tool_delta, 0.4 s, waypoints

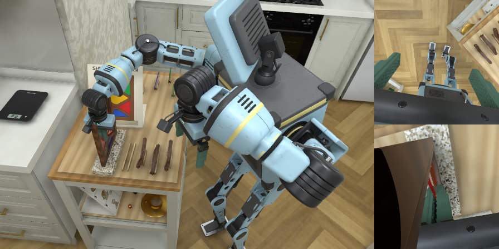R -311 914 817, 0 100 1, -100 0 8, 3. L 31 595 506, -1 100 0, -45 -1 89, 110. Base. Camera 1919, 3 71 70, 100 -4 0

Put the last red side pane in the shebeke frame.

R501500522500500500497 L500500500 B500500500
